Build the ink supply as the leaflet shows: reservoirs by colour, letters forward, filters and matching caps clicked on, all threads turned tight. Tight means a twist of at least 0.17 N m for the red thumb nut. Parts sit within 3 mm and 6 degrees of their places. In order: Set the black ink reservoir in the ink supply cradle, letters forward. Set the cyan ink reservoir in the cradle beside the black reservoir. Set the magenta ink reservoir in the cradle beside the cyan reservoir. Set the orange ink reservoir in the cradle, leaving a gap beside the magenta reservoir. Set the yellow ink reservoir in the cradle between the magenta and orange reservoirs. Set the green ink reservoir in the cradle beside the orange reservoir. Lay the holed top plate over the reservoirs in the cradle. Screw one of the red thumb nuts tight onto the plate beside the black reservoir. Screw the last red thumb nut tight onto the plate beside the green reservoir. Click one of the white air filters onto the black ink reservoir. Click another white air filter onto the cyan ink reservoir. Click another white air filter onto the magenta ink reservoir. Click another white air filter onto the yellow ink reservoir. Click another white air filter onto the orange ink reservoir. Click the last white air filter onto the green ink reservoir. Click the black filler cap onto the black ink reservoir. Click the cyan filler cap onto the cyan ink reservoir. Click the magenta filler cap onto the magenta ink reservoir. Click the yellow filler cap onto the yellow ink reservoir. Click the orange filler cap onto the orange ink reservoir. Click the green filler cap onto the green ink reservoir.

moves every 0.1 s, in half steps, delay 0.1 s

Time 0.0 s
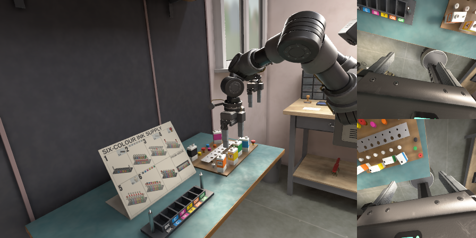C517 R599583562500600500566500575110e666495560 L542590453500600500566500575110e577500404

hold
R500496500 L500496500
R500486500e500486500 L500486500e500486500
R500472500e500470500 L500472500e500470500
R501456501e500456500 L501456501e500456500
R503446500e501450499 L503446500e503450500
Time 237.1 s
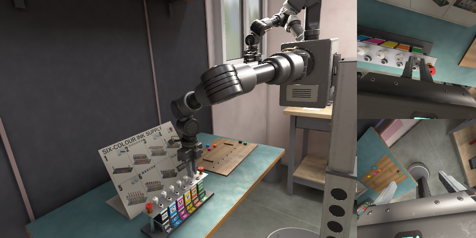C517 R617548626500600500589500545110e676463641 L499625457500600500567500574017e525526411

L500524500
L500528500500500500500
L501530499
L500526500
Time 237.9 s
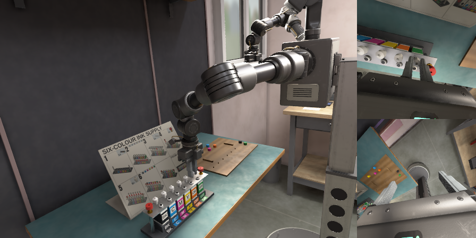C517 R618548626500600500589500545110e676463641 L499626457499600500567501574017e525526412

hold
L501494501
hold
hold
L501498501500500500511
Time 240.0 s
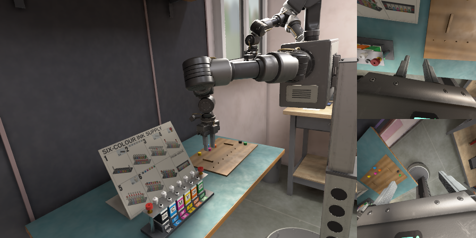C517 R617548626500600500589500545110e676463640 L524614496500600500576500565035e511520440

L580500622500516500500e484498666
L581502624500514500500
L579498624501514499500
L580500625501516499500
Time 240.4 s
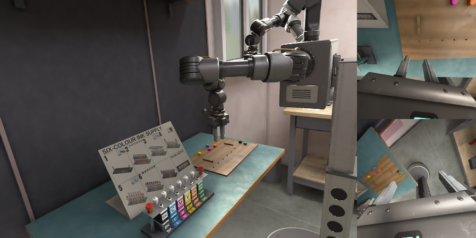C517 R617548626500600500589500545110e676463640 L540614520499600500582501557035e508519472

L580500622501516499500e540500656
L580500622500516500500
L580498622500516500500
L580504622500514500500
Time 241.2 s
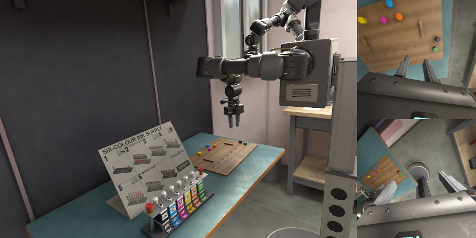C517 R617548626500600500589500545110e676463641 L571616567500600500592500539035e529522526

L558580590500510500500e583560573
L539598561500510500500e565572548
L522598538503508500500e546578527
L508580515503506500500e524572506
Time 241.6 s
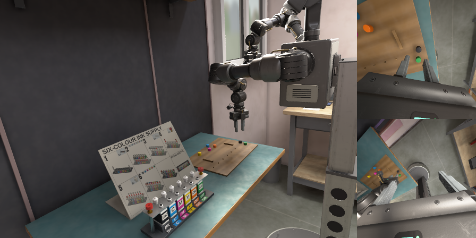C517 R617548627500600500589500545110e676463640 L582632583500600499595500533035e546533542

L502558504e513558498
L499530499e504532496
L499512499
hold
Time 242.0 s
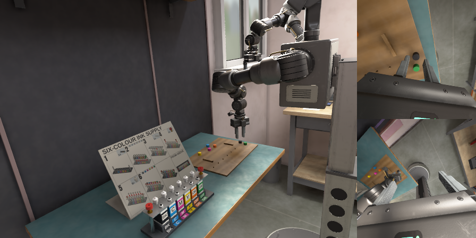C517 R617548626500600500589500545110e676463640 L583642584500600500595500531035e549544543

hold
hold
L499516499
L500530497
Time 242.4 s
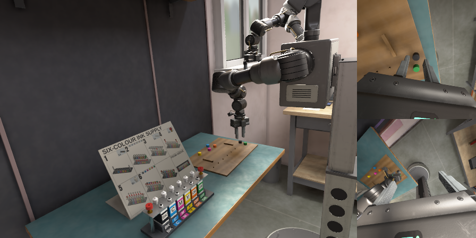C517 R617548626500600500589500545110e676463641 L583642584500600500595500531035e549544542

L500538497
L500530500500500500496e507530496
L501520499
hold
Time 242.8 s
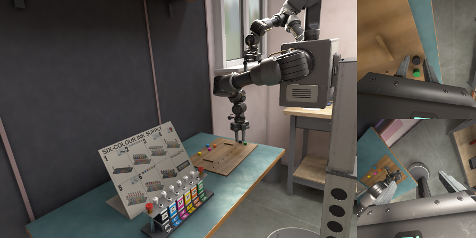C517 R617548626500600500589500545110e676463641 L583648584500600500595500531035e550549542

L500502500
L500500500500500500478
hold
hold
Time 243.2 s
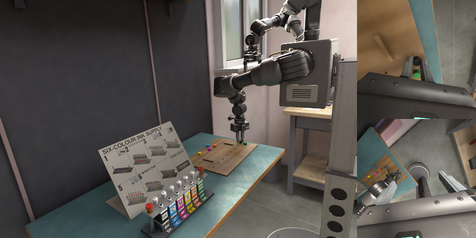C517 R617548626500600500589500545110e676463641 L583649584500600500595500531020e551550542

hold
L499496499
L499476499
L497450497
L496416493500498500500
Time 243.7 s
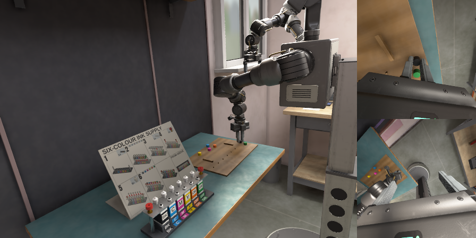C517 R617548626500600500589500545110e676463641 L582647584500600500595500531019e550549541

L490394482500494500500
L476382464500492500500e448408479
L463386443500492500500e440392465
L445402421499492501500e431396445
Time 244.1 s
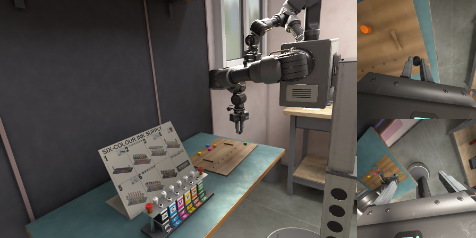C517 R617548626500600500589500545110e676463640 L581629581500600501594500534019e543537539

L435424403497492500500e429412427
L426454389499492499500e424436409
L423474383499492499500
L420490381499490499500
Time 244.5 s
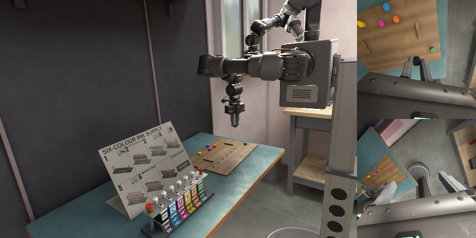C517 R617548626500600500589500545110e677463640 L569613564499600501592500539019e529519526

L420496381499488499500
L420500381499488499500
L422500382497490500500e448492366
L423500381499490501500e459492360
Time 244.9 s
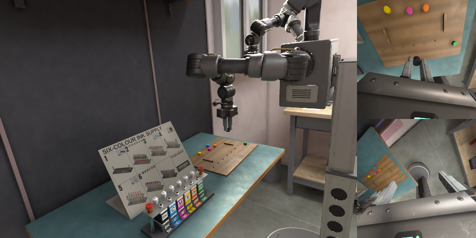C517 R617548626500600500589500545110e677463640 L553612542500600501589500545019e515518502

L422500382499490501500e467490351
L422500382500488500500
L420500383500488500500
L422500382500490500500
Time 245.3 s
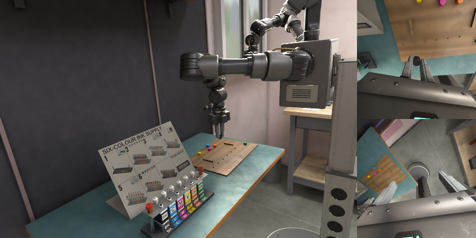C517 R617548626500600500589500545110e677463641 L540612522500600500587500550019e508516474

L422500382499490501500
L423500383499488501500e528502356
L423500383499488501500e537502365
L422500385500488500500e545506377
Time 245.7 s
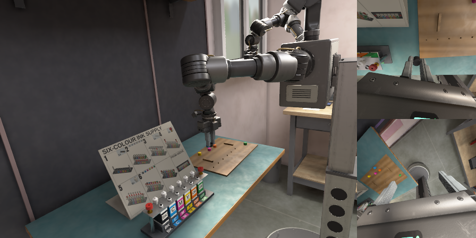C517 R617548626500600500589500545110e676463641 L523612497500600500582500557019e510518443

L422500385500490500500
L420500383499490501500
L422500382499490501500
L422498385499490501500
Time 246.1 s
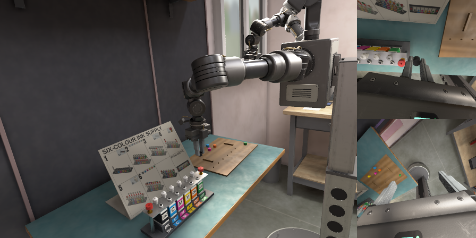C517 R617548626500600500589500545110e676463641 L507612474500600501578499563019e519519420

L423500383499490501500
L423498386499490501500
L425500388499490501500
L422500388499492501500
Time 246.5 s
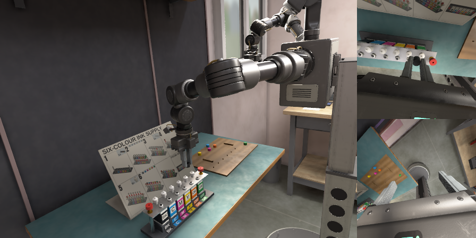C517 R617548626500600500589500545110e676463641 L492612452500600501573499568019e527522408

L423502389499492501500
L425504393499494501500
L428508399499494501500
L438512414499496501500
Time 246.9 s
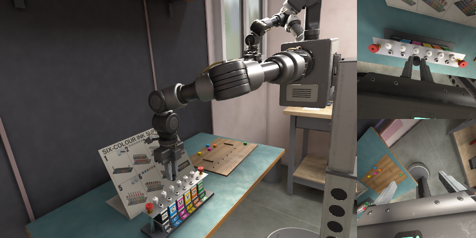C517 R617548626500600500589500545110e676463641 L478612430500600501569499572019e529523406

L450516434499496501500
L466522457
L478524477499498501500
L490516490
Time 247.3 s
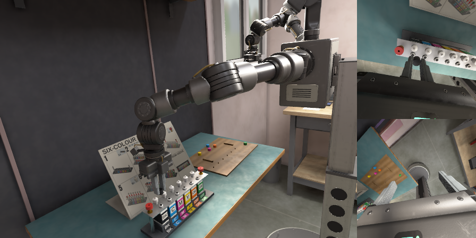C517 R617548626500600500589500545110e676463641 L468615416500600501567499574019e525525411

L497506497
hold
hold
hold
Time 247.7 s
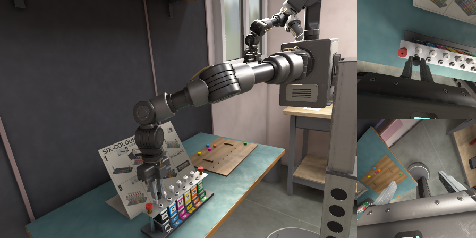C517 R617548626500600500589500545110e676463641 L467618415500600500567500574019e524526412

hold
hold
L500500503
hold
hold
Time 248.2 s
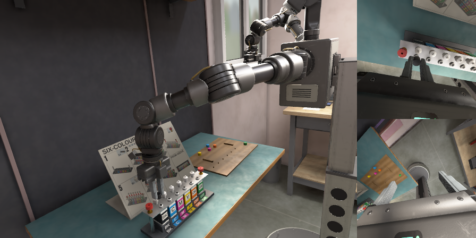C517 R617548626500600500589500545110e676463641 L467618415500600500567500574019e524526413

hold
L506512497
L510524493
L510530493
L504526496
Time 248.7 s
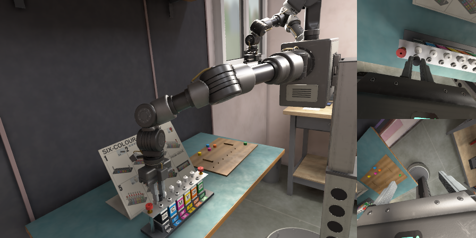C517 R617548626500600500589500545110e676463641 L468621414500600500567500574019e524526412

L500524500
L500522500
L500516500
hold
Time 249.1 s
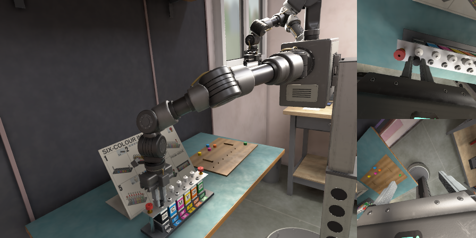C517 R617548626500600500589500545110e676463641 L468625414500600500567500574019e524528413

hold
hold
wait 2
L501508501
L500516500
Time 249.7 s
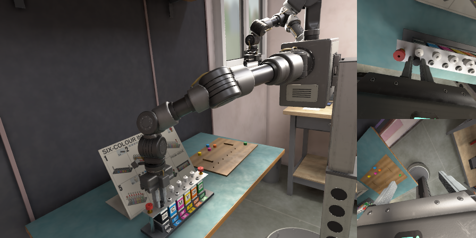C517 R617548626500600500589500545110e676463641 L468626414500600500567500574019e524529413

L500522500
L500526500
L499528499
L499526499
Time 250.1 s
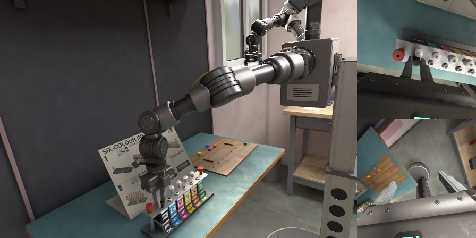C517 R618548627500600500589500545110e676463641 L468626414499600500567501574019e523529413

L497518500
L497508500
L497502500
L500496500
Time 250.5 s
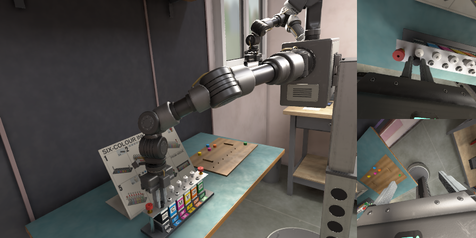C517 R618548627500600500589500545110e676463641 L468626414499600500567501574019e524529413

L500494500
L501494501500500500500
hold
hold
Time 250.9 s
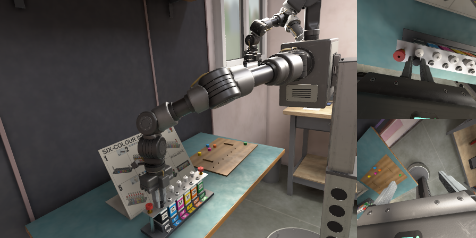C517 R617548626500600500589500545110e676463641 L468626414500600500567500574019e524529413

hold
L501498501500500500511
hold
L501496501
L500492500
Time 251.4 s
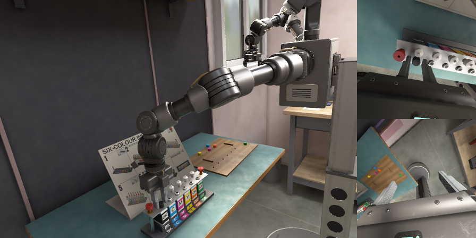C517 R617548626500600500589500545110e676463641 L468626414500600500567500574030e524529413

L500478500
L501462501
L505454510
L509456522
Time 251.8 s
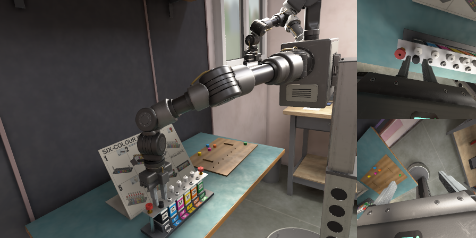C517 R617548626500600500589500545110e676463641 L468622414500600500567500574030e524527412

L518466550
L526474577500500500503
L537486604
Re500500500 L542494619500500500505e493490507
